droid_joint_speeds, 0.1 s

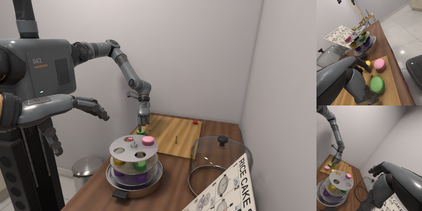R joints -7 46 35 130 109 -80 -34, 435 -290 332, 25 44 -86, 44 75 50, 96, tips 17 -13 122, 29 106 123, 6 107 125, -18 107 121. L joints 21 95 -52 128 103 -30 -46, 403 261 69, 0 -1 -100, -34 94 -1, 39, tips 17 -8 124, 27 -84 125, 6 -44 75, -13 -40 66. Torso joints 762. Base. Camera 705 -627 544, -22 91 -35, 97 24 1

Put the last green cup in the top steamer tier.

[0.00, 0.00, 0.00, -0.01, 0.00, 0.00, -0.01, 0.00, 0.000, 0.000, 0.000, 0.000, 0.000, 0.000, 0.000, 0.000, 0.000, 0.000, 0.000, 0.000, -0.07, -0.18, -0.11, -0.11, -0.22, 0.07, 0.02, 0.60, 0.000, 0.000, 0.000, 0.000, 0.000, 0.000, 0.000, 0.000, 0.000, 0.000, 0.000, 0.000, 0.001, 0.000, 0.000, 0.00]
